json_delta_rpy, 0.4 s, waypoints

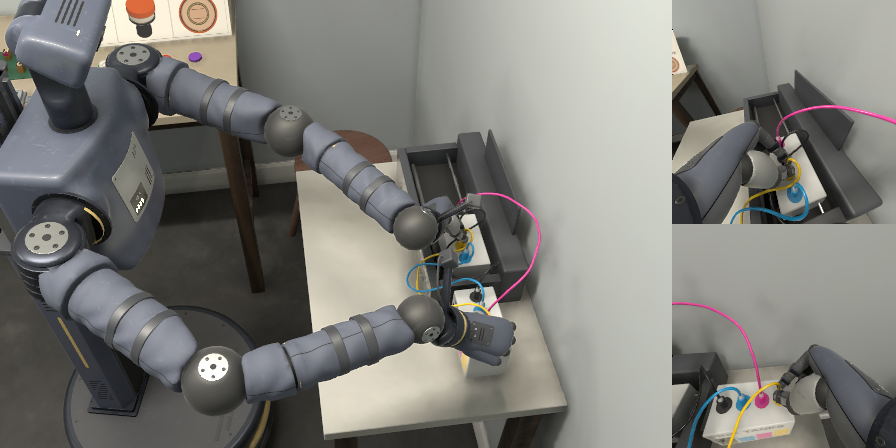R 759 -162 131, 13 52 -84, 98 -22 1, 0, tips 15 38 125, 16 54 126, 6 44 67, -10 41 60, -21 40 54. L 711 50 131, 52 11 -84, 21 -98 0, 0, tips 16 -40 125, 17 -55 127, 6 -44 64, -10 -41 58, -21 -41 52. Base. Camera 595 -853 1190, -9 65 -76, 99 10 -3

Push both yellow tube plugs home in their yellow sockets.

{"right": {"position": {"x": 0.3, "y": 0.4, "z": -27.7}, "rotation": {"roll": -0.2, "pitch": 0.5, "yaw": 0.0}, "thumb": {"thumb_x": 1.0, "thumb_y": 16.0, "thumb_z": -5.0}, "index": {"index_x": 2.4, "index_y": -14.2, "index_z": -5.1}, "middle": {"middle_x": 0.0, "middle_y": 1.1, "middle_z": -3.3}, "ring": {"ring_x": -0.6, "ring_y": 1.6, "ring_z": -3.2}, "little": {"little_x": 0.0, "little_y": 1.0, "little_z": -2.0}}, "left": {"position": {"x": 0.8, "y": 0.5, "z": -27.2}, "rotation": {"roll": -0.1, "pitch": 0.5, "yaw": 0.0}, "thumb": {"thumb_x": 0.4, "thumb_y": -16.1, "thumb_z": -5.2}, "index": {"index_x": 2.0, "index_y": 17.1, "index_z": -6.0}, "middle": {"middle_x": 0.0, "middle_y": -1.0, "middle_z": -1.1}, "ring": {"ring_x": -1.0, "ring_y": -1.2, "ring_z": -1.6}, "little": {"little_x": -0.1, "little_y": -1.2, "little_z": -1.5}}}
